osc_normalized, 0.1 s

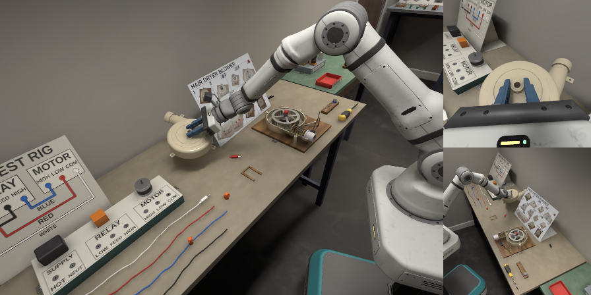R 801 -70 167, 83 30 -48, 44 -88 20, 27. Base. Camera 395 580 701, 31 -70 -64, -94 -33 -8

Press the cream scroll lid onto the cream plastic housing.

[-0.053, -0.056, 0.045, -0.118, -0.052, 0.138, 1.00, 0.000, 0.000, 0.000]
